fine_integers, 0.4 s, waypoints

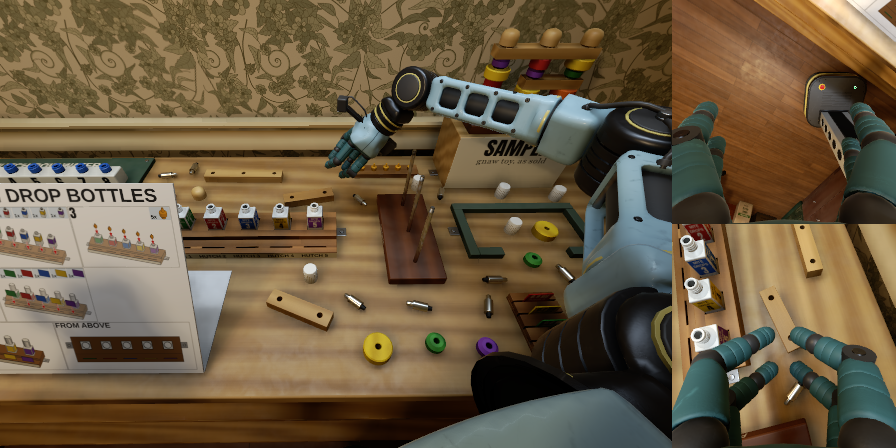R 586 -319 115, 41 46 -79, 73 -68 -1, 12, tips 19 -15 130, 19 13 129, -19 13 129, -19 -13 129. L 329 403 241, 0 0 -100, 0 -100 0, 112, tips 19 66 131, 19 -66 131, -19 -66 131, -19 66 131. Base. Head -30 48. Camera 121 -40 518, 58 -34 -74, -51 -86 0
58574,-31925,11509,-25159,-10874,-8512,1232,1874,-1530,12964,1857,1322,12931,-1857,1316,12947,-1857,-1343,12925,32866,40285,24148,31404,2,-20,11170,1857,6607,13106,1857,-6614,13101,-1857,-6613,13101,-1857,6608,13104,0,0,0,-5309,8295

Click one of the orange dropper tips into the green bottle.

65266,-42424,7957,-27411,-7537,-8690,642,1874,-1295,12981,1857,1153,12946,-1857,960,12927,-1857,-1089,12955,32870,40280,24147,31405,1,-22,11170,1857,6607,13106,1857,-6614,13101,-1857,-6613,13102,-1857,6608,13104,0,6,1,-5303,8295
